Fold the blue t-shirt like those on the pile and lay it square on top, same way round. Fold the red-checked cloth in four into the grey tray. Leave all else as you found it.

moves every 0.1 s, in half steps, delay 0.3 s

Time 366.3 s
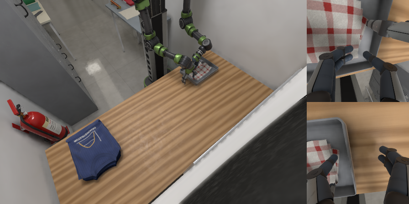C558 R557753459501599488419494441100t500441646i512558646m488558647e480694515 L566750486472594480424466445023t500521645i512481647m488481646e560695585

R500518500 L499524502
L499516502
hold
hold
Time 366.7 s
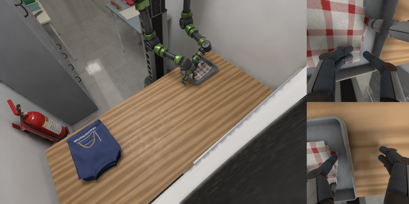C558 R557757458501599488419494441100t500441646i512558646m488558647e480694514 L566754485472594480424466445023t500521645i512481647m488481646e560695584

R499502502
hold
hold
R499502502
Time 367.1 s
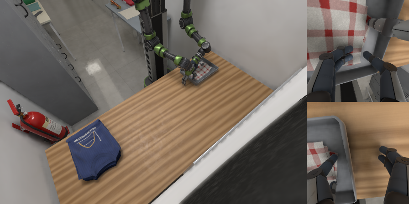C558 R557758458502599488419494441100t500441646i512558646m488558647e480694514 L566756485472594480424466445023t500521645i512481647m488481646e560695584

hold
R499504502t500501500
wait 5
L499502502
R499504502 L502504501502500501500
hold
hold
L499500502
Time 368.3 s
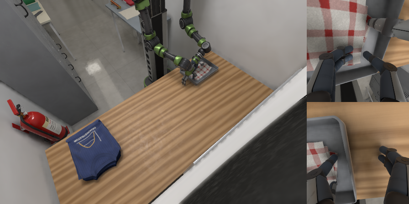C558 R558758458502599489419495441100t500441645i512558646m488558647e480694514 L566756486472594480424466445023t500521645i512481647m488481646e560695584

Li500499500m500499500
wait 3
Li500498500
Rt500499500
Lm500499501
hold
hold
R498504503 L499502502
Rt500501500 L499502504
L498500506500502500500
L499500509500504500500
